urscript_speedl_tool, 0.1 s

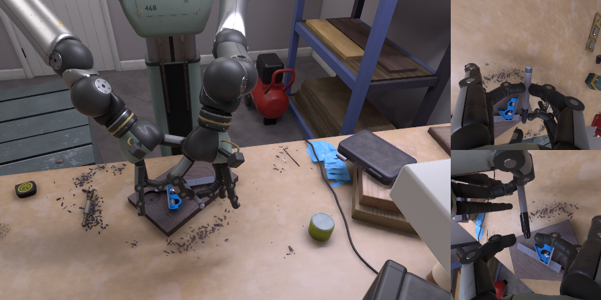R -96 491 483, 65 74 -18, -72 51 -47, 27, tips 0 -24 128, 23 102 129, 0 21 130, -23 102 129. L -57 478 411, -24 88 -41, -82 -41 -39, 3, tips 0 13 128, 23 -85 143, 0 -8 130, -23 -80 144. Camera 632, 0 65 76, 100 0 0

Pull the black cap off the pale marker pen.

speedl(in_tool([0.050, -0.003, 0.018, 0.00, 0.00, 0.00]), a=5) # right
rq_move(205) # right
set_thumb([0.000, 0.030, -0.015]) # right
set_index([0.000, -0.024, 0.021]) # right
set_middle([0.000, -0.049, -0.019]) # right
set_ring([0.000, -0.024, 0.021]) # right
speedl(in_tool([0.000, 0.000, 0.000, 0.00, 0.00, 0.00]), a=5) # left
rq_move(255) # left
set_thumb([0.000, 0.000, 0.000]) # left
set_index([0.000, 0.010, 0.014]) # left
set_middle([0.000, 0.000, 0.000]) # left
set_ring([0.000, 0.000, 0.000]) # left
